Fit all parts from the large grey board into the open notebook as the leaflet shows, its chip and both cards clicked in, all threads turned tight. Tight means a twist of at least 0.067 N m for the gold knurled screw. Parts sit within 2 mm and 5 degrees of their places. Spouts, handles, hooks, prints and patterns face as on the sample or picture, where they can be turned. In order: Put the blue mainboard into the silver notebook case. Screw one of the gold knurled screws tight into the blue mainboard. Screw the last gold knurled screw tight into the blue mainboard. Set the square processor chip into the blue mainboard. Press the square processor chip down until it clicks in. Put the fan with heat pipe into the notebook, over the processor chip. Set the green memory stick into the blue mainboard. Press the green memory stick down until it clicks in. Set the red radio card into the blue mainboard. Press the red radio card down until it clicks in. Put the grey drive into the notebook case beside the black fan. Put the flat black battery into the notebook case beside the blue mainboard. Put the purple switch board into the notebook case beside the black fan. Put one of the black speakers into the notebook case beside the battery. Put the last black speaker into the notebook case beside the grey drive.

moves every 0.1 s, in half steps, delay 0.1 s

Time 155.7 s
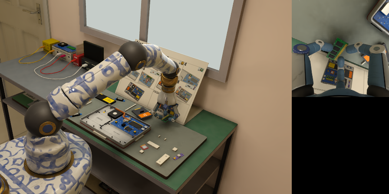C530 R533691537499600500424499565031t500473633i518512632m482512631e495591475

R431486480498592502500
R427496476496598501500
R425500477496602501500
R425500477496602501500
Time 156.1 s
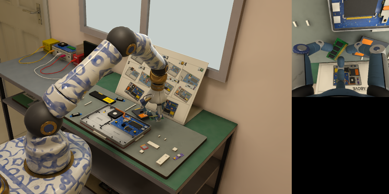C530 R519688532499600499479501598031t500473633i518512632m482512631e485579476

R429502476496598501500
R435506479496586501500
R455518486496560501500e479492508
R477526494498532500500e497506509
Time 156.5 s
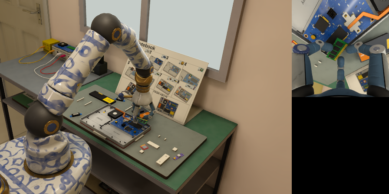C530 R503689527497600497550503586031t500473633i518512632m482512631e474571478

R491520497
R498506498500502502500
hold
R502498502500500500500
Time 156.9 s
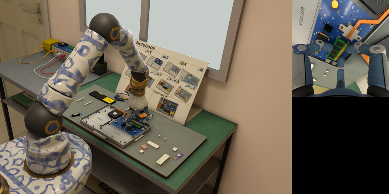C530 R500693526496600497562505578031t500473633i518512632m482512631e474572479

hold
R500500500
hold
hold
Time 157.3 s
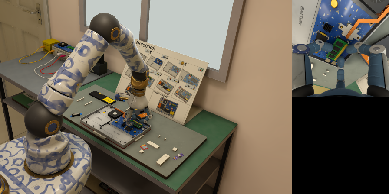C530 R500693526496600497562505578031t500473633i518512632m482512631e474572479

R500502500498500500500
R500506500
R500508500498500502500
R500508500
hold
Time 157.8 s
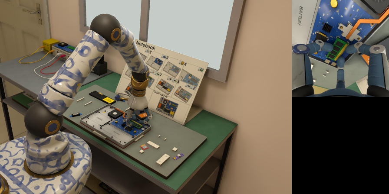C530 R500694526496600496562506578031t500473633i518512632m482512631e474573480

hold
Ri498497499
Rt500503498i500498499m499499499
Rt500501499i504501500m496501501
Rt500499500i507502501m493502502
Rt500498500i507502501m493502502
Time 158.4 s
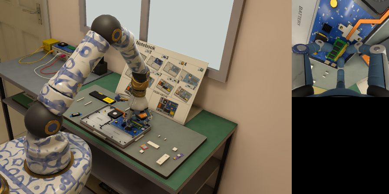C530 R500694526495600496562506578032t500473633i518512631m481512631e475574481

Ri506502501
hold
Rm497502501
Ri499500500
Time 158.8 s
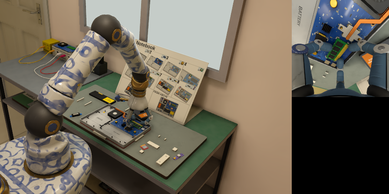C530 R500694526495600496562506578041t500471633i526515633m476514632e474574481

Ri499500500
R500500498
R500494498
R500490500
Rm501500500
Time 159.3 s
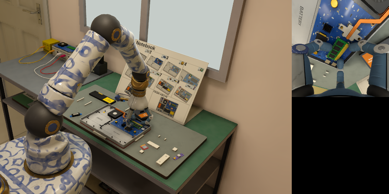C530 R500693526495600496562506578043t500471633i525515633m474515633e474573480

R500498500
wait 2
R500498498500502498500t500506500i496497500m505497500
R499498496502502498500
Ri496497500m505497500
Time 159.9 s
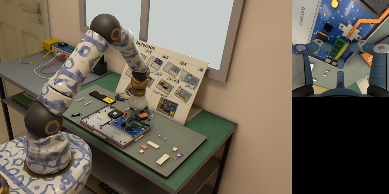C530 R500693526496600496563506578040t500472633i524514633m476514633e474573480

R499500496502500498500t500503500i496498500m505497500
R499500496502500498500i496498500m505497500
R499498494502500500500t500503500i496498500m505497500
R499498494502500500500t500503500i496497500m505497500
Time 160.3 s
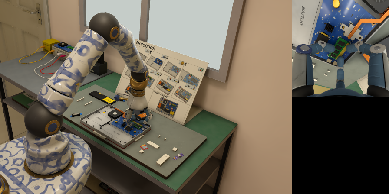C530 R500693525497600497563504578028t500478633i519511633m482511633e473572479

R499498496502500498500t500504500i496497500m505497500
R499500496502502498500t500504500i496498500m505497500
R499500496t500504500i495498500m505497499
R499498496502500500500t500504500i495498500m505497499
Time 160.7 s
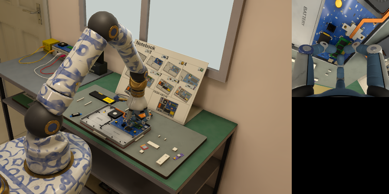C530 R500693524498600499564502577017t500482633i515508633m488507633e472571478

R499498496504500497500t500505500i495497500m505497500
Rt500505500i495497500m504497500
Rt500505500i495497500m504497500
R500504500t500505500i495497500
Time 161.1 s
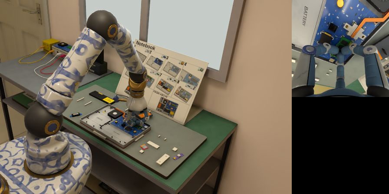C530 R500692523500600500564500577004t500488633i509505633m494504633e472570477

R500508498t500505499
R500512500t500506499i496498499
R500512500t500503498i495498497m505498497
R500518500t500506495i491495493m510495493
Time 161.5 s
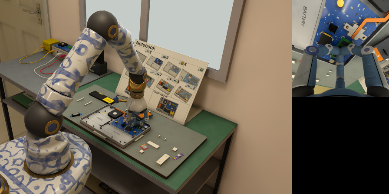C530 R500693523500600500564500577000t500492634i507504634m494503634e472570478

R500524500t500513490i482490484m518490484
R498526498t500519484i475486474m525486474
R498526498m525486475
R498526498498500502500i476487477
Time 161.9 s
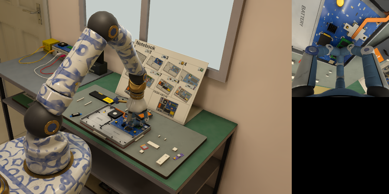C530 R500694523500600501564499577000t500493631i506503631m495502631e472570478

hold
hold
R498508500t500515489i479489481m521488480
R499492494t500502496i493497492m508496492
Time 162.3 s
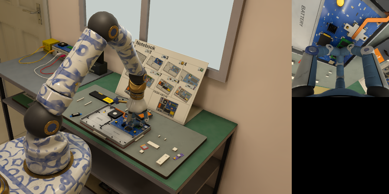C530 R500694523500600501564500577000t500493631i506502631m495502631e473571478

R507474472500506500500t500487502i510507500m490507500
R519462444500514500500t500482502i516511502m483511502
R529474420500520500500
R534492407500524500500m490506502
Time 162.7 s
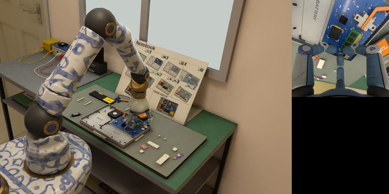C530 R503689515500600500569500572022t500479633i516509632m484509632e471567473

R534500405500524500500
R529502412498522500500
R522506437498516500500i501500500
R513510461500510500500
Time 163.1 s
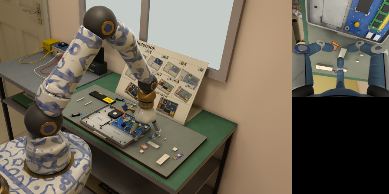C530 R510689495500600500581500559035t500475633i521513633m478513633e472563463

R507508483
hold
R500500500
hold
R500502500
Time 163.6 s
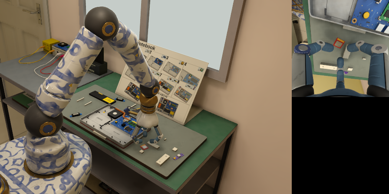C530 R512690492500600501582500557035t500475633i522513633m478513633e473563461

R500510500
R500520500
R500528500498498500500
R498534500
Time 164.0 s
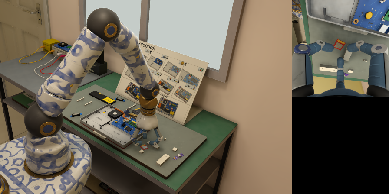C530 R512694492500600500582500557035t500475633i522513633m478513633e475564462

R498528500
R500518498
R500508500
R500502500
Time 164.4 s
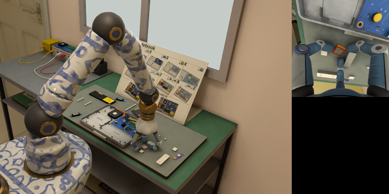C530 R511699492500600500582501557035t500475633i522513633m478513633e478567465

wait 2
Rt500505500i496497500m505497500
hold
Rt500505500i496497500m505497500
Rt500499499i499500499m501499499
Rt500501498i496498497m504498497
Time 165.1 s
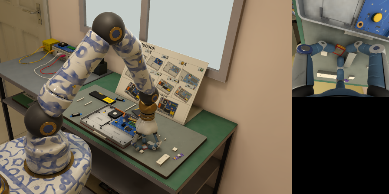C530 R511699492500600500582500557028t500478633i519511633m481511633e478568465

Rt500502498i495497497m505497497
Ri496498498
Rm504498498
R500500500
R500494500
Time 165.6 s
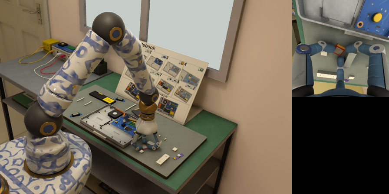C530 R511699492500600500582500557027t500478632i519510632m482510632e478568465

R500490500
R500488500
R500486500
R500484500
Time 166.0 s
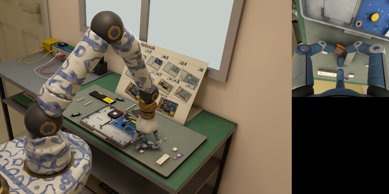C530 R511697492500600500582500558027t500478632i519510632m482510632e477567464

R500486500
hold
hold
hold
R498486502
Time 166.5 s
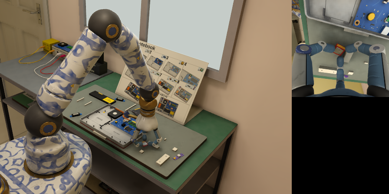C530 R511695492500600500582500558027t500478632i519510632m482510632e475565463

R495472507500498502500
R481470528500490502500
R465476553500482502500
R452486571500476500500
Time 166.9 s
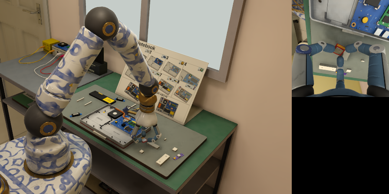C530 R509690495499600500580501560027t500478632i519510632m482510632e472563463

R446496576500474500500
R448504576500474502500
R455512567502478502500
R471520542502486502500
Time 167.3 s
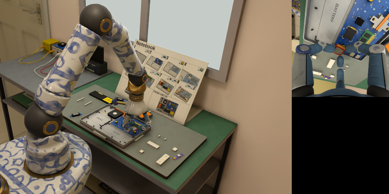C530 R498689511498600499567502574027t500478632i519510632m482510632e468564469

R485524519500494502500
R495516507
hold
R500500498502500500500
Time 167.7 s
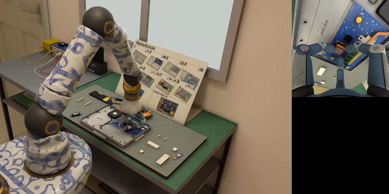C530 R494693517497600499562502579027t500478632i519510632m482510632e469566474

hold
hold
R500504500500498500500
R500506500t500503498i497497498m503497498
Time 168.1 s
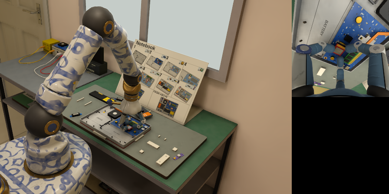C530 R494693517498600500562501579027t500478632i519510632m482510632e469566474

R500508500
R500506498
hold
R500502500
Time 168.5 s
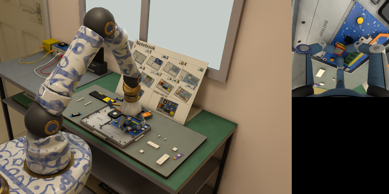C530 R494694516498600500561501579027t500478632i519510632m482510632e470567475

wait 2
Rt500501499i498499499m502499499
Rt500501500i499500500m500500501
Rt500499500i501501500m499500500
Rt500498500i502501500m498501500
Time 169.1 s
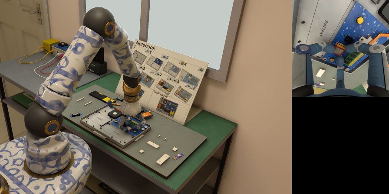C530 R494694516498600500561501579027t500478632i519510632m482510632e470567475

hold
hold
hold
hold
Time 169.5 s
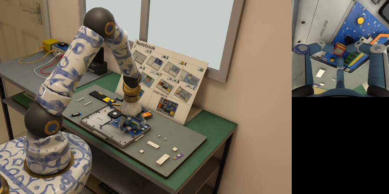C530 R494694516498600500561501579030t500476632i520511632m481511632e470567475

R500496500i502501501m498501501
R500492500
R500490500
Ri500501500
Rt500500501m500501500
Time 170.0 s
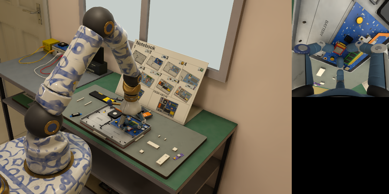C530 R494693517498600500561501579033t500476632i522512633m479511632e469566474

hold
hold
R500500498498500498500t500505500i496498500m504498500
hold
R500498498t500505500i496498500m504497500
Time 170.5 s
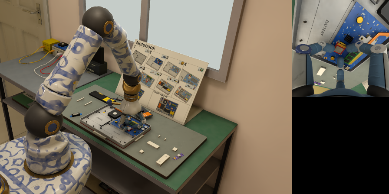C530 R494693516498600499561501579029t500478633i520511633m481511632e469566474

R499498496t500503500i496498500m504497500
R497500496500502500500t500503500i496497500m504498500
R498500498500502498500t500503500i496497500m504498500
Rt500504500i496497500m504498500
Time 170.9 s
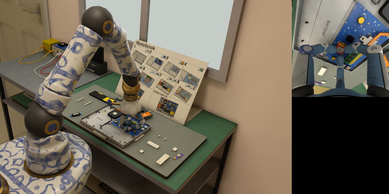C530 R493693516499600499562501579018t500483633i515509633m485508633e469566474

R500498498t500504500i496498500m504497500
Rt500504500i495498500m504497500
R500500500t500505500i495498500m504498500
R498504500t500505500i496497500m505498500
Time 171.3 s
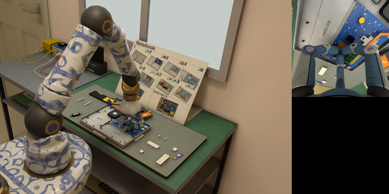C530 R493693515499600499562501579007t500488633i510506633m490505633e468566474

R500508500t500505500i496497500m505498500
R500510500t500505500i496497500m504497500
R500512500t500502499i496498498m503498498
R500516498t500510493i487493489m513492489
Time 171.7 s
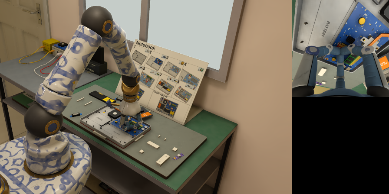C530 R493694516499600499562501579000t500492633i507504633m493504633e468566475

R500522498500500500500t500516486i479488479m521488479
R500524498t500520484i475486474m524486474
R500526500t500518486i477487477m523486477
hold
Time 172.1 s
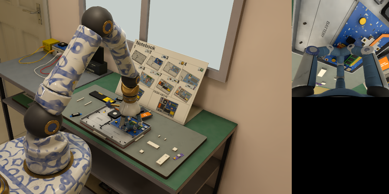C530 R493695515500600500562500579000t500494631i506503630m495503631e469566475

hold
hold
R500512498t500515488i479489480m520488480
R500496502498502500500t500506495i489495491m510494491
R507478519498514500500t500494501i503502500m497502500
